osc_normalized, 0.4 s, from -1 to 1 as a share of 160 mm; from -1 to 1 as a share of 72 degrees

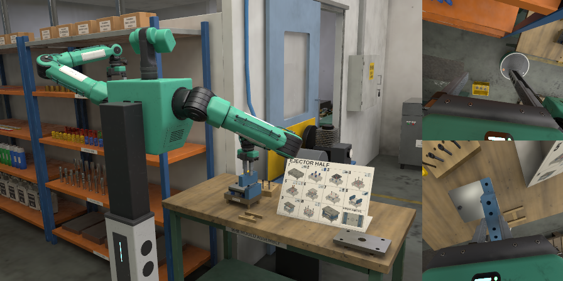R 498 -223 198, 0 0 -100, -21 -98 -1, 28. L 302 503 643, 0 0 -100, 0 -100 0, 110. Base. Camera -1069 -1122 773, 79 57 -22, 58 -82 -4

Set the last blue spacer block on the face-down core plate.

[0.179, 0.522, 0.061, -0.005, 0.002, 0.060, 1.00, 0.000, 0.004, -0.001, 0.000, 0.000, 0.000, -1.00, 0.000, 0.000, 0.000]
